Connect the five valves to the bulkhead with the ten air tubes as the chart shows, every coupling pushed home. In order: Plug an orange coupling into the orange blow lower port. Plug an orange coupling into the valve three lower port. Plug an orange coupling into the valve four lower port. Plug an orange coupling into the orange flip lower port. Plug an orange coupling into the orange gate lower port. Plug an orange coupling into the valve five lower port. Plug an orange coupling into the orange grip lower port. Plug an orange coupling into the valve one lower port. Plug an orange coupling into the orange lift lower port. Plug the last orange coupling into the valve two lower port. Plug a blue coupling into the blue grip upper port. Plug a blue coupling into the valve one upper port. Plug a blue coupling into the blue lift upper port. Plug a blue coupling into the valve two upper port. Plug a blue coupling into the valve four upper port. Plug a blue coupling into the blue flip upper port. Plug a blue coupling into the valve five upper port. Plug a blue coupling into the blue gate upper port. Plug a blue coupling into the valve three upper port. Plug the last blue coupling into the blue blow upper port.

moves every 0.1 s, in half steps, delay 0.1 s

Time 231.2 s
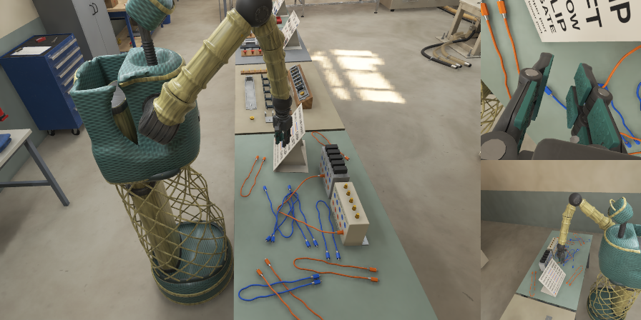C541 R534722555505600505580499440028e503557507

R416462578502464502500e467474518
R426466570502470502500e473480515
R441474557500476502500e482486509
R460482538500484500500e490494503
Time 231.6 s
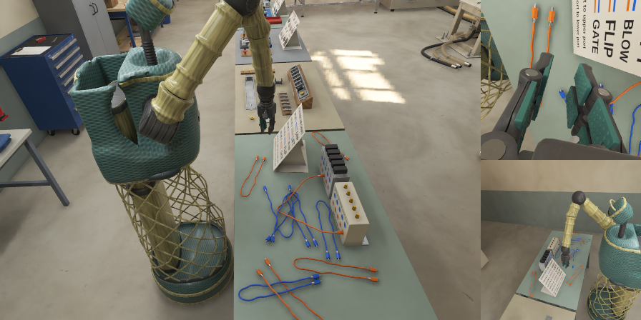C541 R518715569504600505592499460028e495551512

R477490523502490500500e496498498
R489496511502496502500e502500496
R498498504
hold
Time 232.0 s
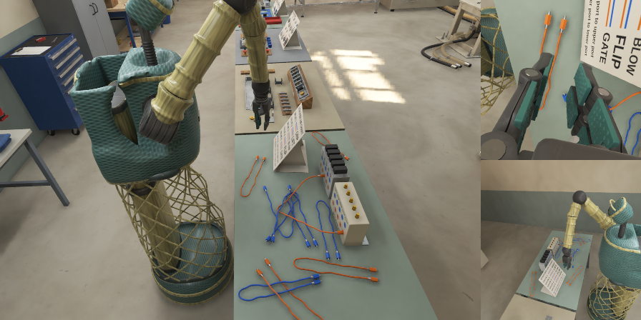C541 R515713572503600506593499464028e495551513

hold
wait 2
R500500502
hold
hold
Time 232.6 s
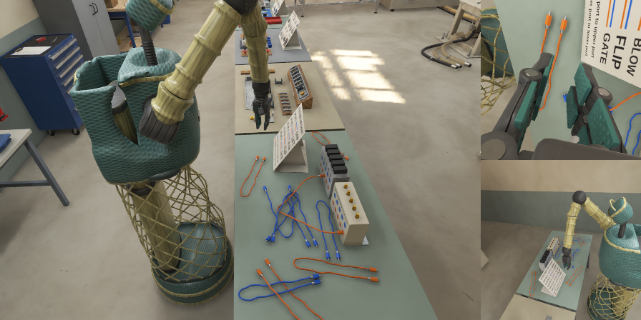C541 R515713573503600506593499464028e495551512

R500500500
Re511506489
Re523512471
Re532518462
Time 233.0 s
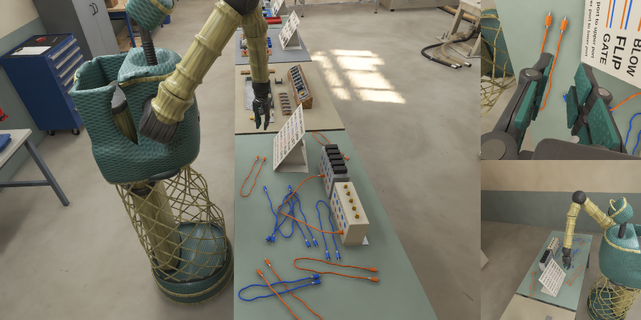C541 R515713573503600506593499464028e497552509

R500502498e536522458
Re536524456
Re538528454
Re540532452
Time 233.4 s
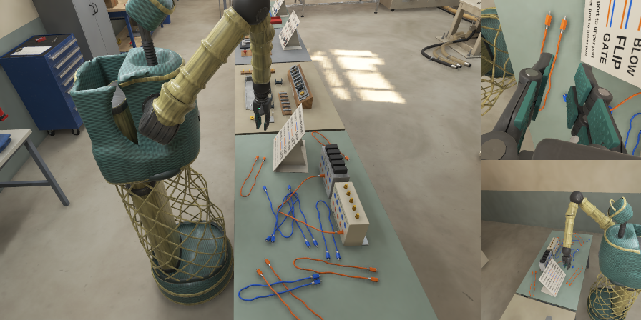C541 R515713573503600506593499464028e505557500

Re543536448
Re543542446
Re543546446
R500502500e543552446
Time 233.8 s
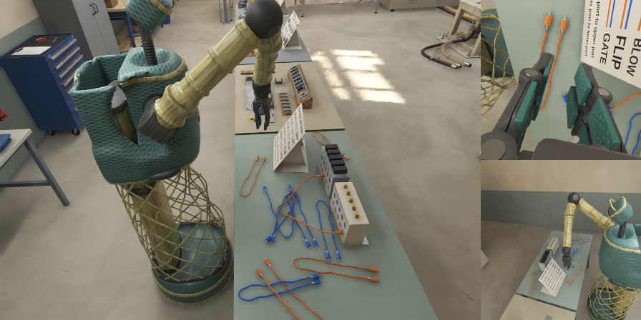C541 R515713573503600506593499464028e515566488

R500502500e543554446
R500512500e534546468
R500524500e520528499
R500550504e519528527
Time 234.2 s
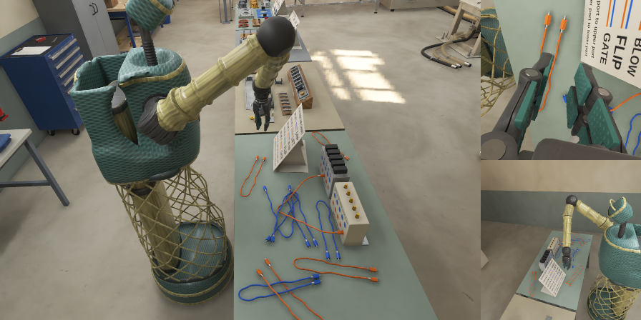C541 R516716572503600506593499464028e522575482

R500574508500498500500e526538547
R502590508e527544557
R502596506e529552560
R500600504e529560558
